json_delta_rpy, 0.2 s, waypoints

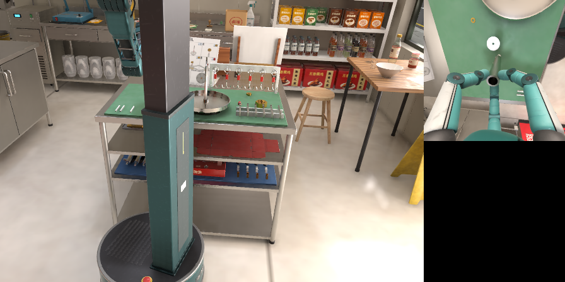R 179 -488 1001, -3 -12 -99, 24 96 -13, 18, tips 0 -19 151, 14 8 150, -14 8 150. Base. Camera -663 1072 1558, 28 -82 -49, -94 -34 4

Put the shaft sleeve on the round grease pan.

{"arm": {"position": {"x": 0.0, "y": -0.1, "z": 3.8}, "rotation": {"roll": 0.1, "pitch": 0.0, "yaw": 0.0}, "grip": 0.02, "thumb": {"thumb_x": 0.0, "thumb_y": 19.9, "thumb_z": -10.9}, "index": {"index_x": -21.9, "index_y": -12.9, "index_z": -14.8}, "middle": {"middle_x": 22.6, "middle_y": -13.8, "middle_z": -15.9}}}
